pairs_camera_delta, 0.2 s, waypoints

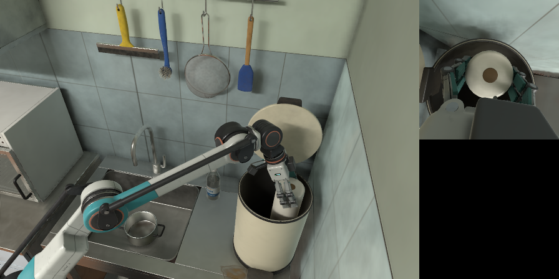R 266 173 997, 41 75 52, -22 64 -74, 89. Camera 1130, 0 -76 -65

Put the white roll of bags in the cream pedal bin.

position x=+5 y=+39 z=+32 rotation rx=+0.2 ry=-0.5 rz=+0.7 grip=-6
